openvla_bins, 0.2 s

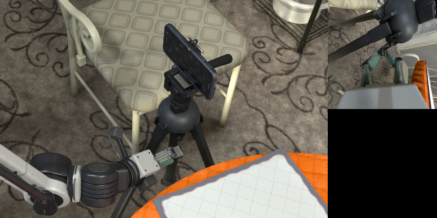R 21 112 1312, 62 -18 76, 60 -51 -61, 24. Base. Camera 1845, 6 -59 -81

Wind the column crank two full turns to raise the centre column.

132 127 133 128 128 128 50 128 128 128
